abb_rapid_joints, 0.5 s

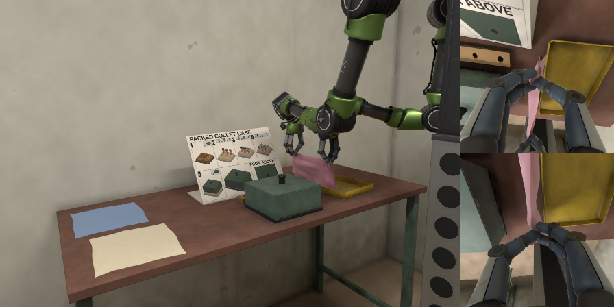R joints -38 -3 111 29 -83 132, 360 61 162, 0 -3 -100, -1 -100 3, 0, tips 0 -5 142, 12 6 145, -12 7 145. L joints -12 16 87 37 -94 107, 554 59 161, 0 3 -100, -1 -100 -3, 0, tips 0 3 141, 12 -9 144, -12 -7 144. Torso joints 804. Base. Camera -538 1105 474, 82 -53 -20, -55 -84 -4
T_ROB_R: MoveAbsJ [-38.2,-3.2,111.0,29.2,-82.7,131.5], vmax, fine, tool0;
T_ROB_R: g_MoveTo 0.0;
T_ROB_R: Set_thumb [0.0,-5.3,142.4];
T_ROB_R: Set_index [11.5,6.1,144.5];
T_ROB_R: Set_middle [-11.5,6.6,144.5];
T_ROB_L: MoveAbsJ [-11.7,16.2,87.0,37.5,-93.5,106.7], vmax, fine, tool0;
T_ROB_L: g_MoveTo 0.0;
T_ROB_L: Set_thumb [0.0,3.0,141.0];
T_ROB_L: Set_index [11.5,-9.4,144.0];
T_ROB_L: Set_middle [-11.5,-7.3,144.3];
Set_torso [804.1];
Set_base [0.0,0.0,0.0];

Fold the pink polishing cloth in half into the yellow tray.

T_ROB_R: MoveAbsJ [-38.6,-3.2,109.5,29.1,-81.3,131.2], vmax, fine, tool0;
T_ROB_R: Set_thumb [0.0,13.5,131.2];
T_ROB_R: Set_index [11.5,-9.4,136.8];
T_ROB_R: Set_middle [-11.5,-9.0,137.1];
T_ROB_L: MoveAbsJ [-11.2,16.0,86.0,37.5,-92.8,105.6], vmax, fine, tool0;
T_ROB_L: Set_thumb [0.0,-13.3,131.5];
T_ROB_L: Set_index [11.5,3.1,138.0];
T_ROB_L: Set_middle [-11.5,8.6,136.9];
Set_base [0.0,-0.3,0.0];
